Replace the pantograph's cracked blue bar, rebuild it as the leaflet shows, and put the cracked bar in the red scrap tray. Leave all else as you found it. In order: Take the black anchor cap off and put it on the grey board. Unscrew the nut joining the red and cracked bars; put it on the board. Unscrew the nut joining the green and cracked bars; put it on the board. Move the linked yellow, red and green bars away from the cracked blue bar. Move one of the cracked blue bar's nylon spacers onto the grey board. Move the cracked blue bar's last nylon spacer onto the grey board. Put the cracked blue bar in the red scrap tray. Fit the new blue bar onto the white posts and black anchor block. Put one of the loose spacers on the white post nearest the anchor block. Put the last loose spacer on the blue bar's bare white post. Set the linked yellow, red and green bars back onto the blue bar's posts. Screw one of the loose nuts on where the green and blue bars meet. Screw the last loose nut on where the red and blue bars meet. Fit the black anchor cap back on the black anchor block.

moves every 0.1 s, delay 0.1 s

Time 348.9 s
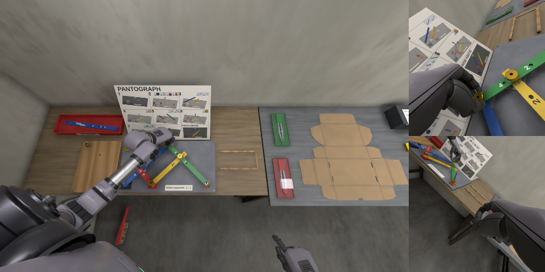C568 R569694216500600500482500598000t533578595i526610621m505540564r489537559l473536554e538632123 L454724330499600501424499435017t516470624i522438625m505438625r488458556l472460551e405648246 E535568

L499500501499541498500
L499500501499532499500
L500499501499529500500
L500500501499529500500
L500500501499530500500
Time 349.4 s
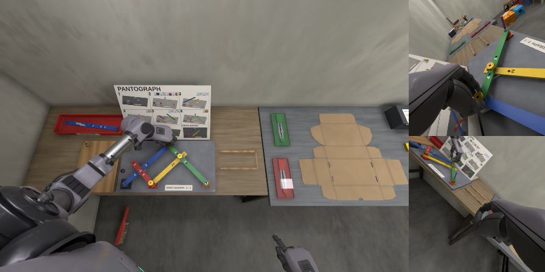C568 R569694216500600500482500598000t533578595i526610621m505540564r489537559l473536554e538632123 L454724330499600501400499498017t516469624i522437625m505438625r488457556l472460551e403644263 E535568

L500499501499529500500t501470488
L500499501499530500500
L500499501499529500500
L500500500500494500500
hold
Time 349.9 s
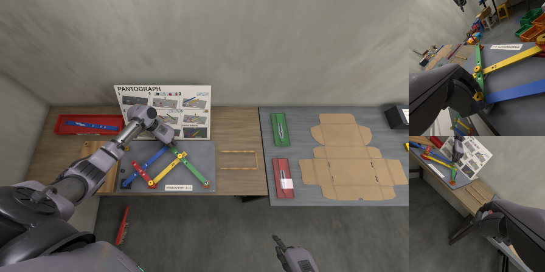C568 R569694216500600500482500598000t533578595i526610621m505540564r489537559l473536554e538632123 L454724330500600501412500548017t515469624i522437625m505438625r488457556l472460551e413645274 E535568

hold
hold
hold
Lt503479493i499511496m500511496
Lt501494499i500503499m500503499
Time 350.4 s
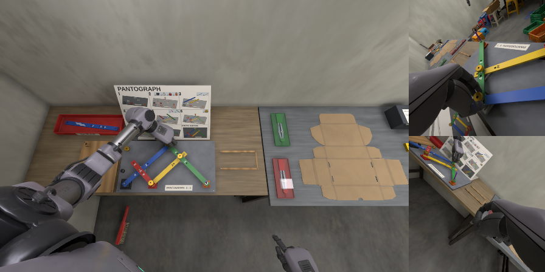C568 R569694216500600500482500598000t533578595i526610621m505540564r489537559l473536554e538632123 L454724330500600501406499534018t513470624i522438625m505437625r488457556l472460551e409644271 E535568

Lt500501500i500499500m500499500
hold
Li500499500m500499500
Lt500500499m500499500
Lt500503500i500497500m500497500
Lt501507500i501493500m500493500r500501503l500501503
Li501491500r500501505l500501504
Lt502504500i500496500m500497500r500501505l500501504
